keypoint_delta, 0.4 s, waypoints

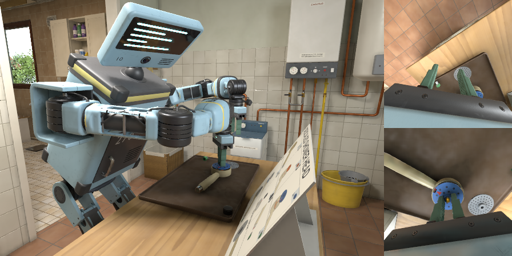R 119 337 903, 0 100 1, -21 -1 98, 17. L 207 255 1110, 1 100 0, 34 0 -94, 46. Base. Camera 1197, 0 21 98, 100 0 0

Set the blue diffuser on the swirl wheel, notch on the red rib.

R500511500497499516503500484 B500500500
